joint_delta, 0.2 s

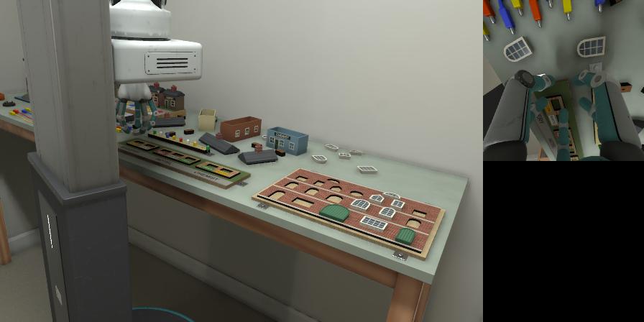R joints -68 37 138 -2 5 120, 181 298 902, 0 0 -100, 64 -76 0, 58, tips 0 -37 147, 35 -12 147, 22 30 147, -22 30 147, -35 -11 147. Torso joints 829. Base. Camera -315 -819 1244, 61 71 -35, 77 -63 6

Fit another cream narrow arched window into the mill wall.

R410519464504518582499t500500500i500500500m500500500r500500500l500500500 B500500500
